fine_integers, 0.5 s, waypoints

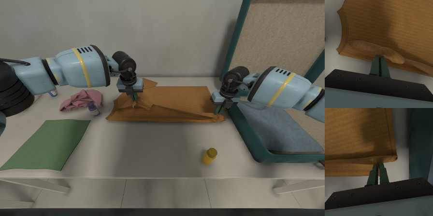R 585 -292 75, -1 -1 -100, 0 -100 1, 7. L 639 147 124, 17 1 -99, 1 -100 -1, 3. Base. Head 0 46. Camera 198 0 505, 70 0 -72, 0 -100 0
58460,-29241,7524,31361,-43,-84,653,63893,14736,12364,-31209,-181,-2662,343,0,0,0,3,7980

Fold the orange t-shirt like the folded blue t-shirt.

56035,-28926,8552,31369,-31,-104,772,58938,14447,15247,-31273,-188,-1926,105,-3,-13,-1,10,7980
